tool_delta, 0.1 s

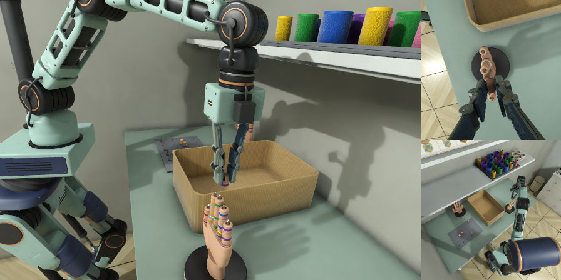R 46 259 440, -2 100 1, 92 2 38, 17. Base. Camera 531, 2 39 92, 100 -6 0

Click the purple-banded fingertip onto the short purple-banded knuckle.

R453489516499499505483
